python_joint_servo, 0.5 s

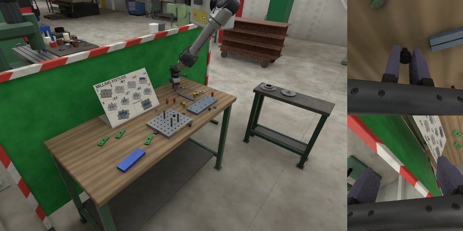R joints 92 34 -70 100 95 -111 67, 513 -150 1552, 0 0 -100, 0 100 0, 94. L joints 33 -11 -115 60 40 -61 94, 207 -140 922, 0 0 -100, 7 100 0, 19. Torso joints 727. Base. Camera 812 1341 1739, -30 -77 -57, -93 37 -1
right.servo_j([1.605, 0.588, -1.218, 1.742, 1.667, -1.932, 1.176])
right.gripper.move(0.094)
left.servo_j([0.571, -0.195, -2.000, 1.042, 0.691, -1.067, 1.633])
left.gripper.move(0.019)
torso.move(0.727)
base.move(0.000, 0.000, 0.000)

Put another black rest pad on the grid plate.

left.servo_j([0.738, 0.041, -1.984, 1.417, 0.723, -1.152, 1.682])
left.gripper.move(0.000)
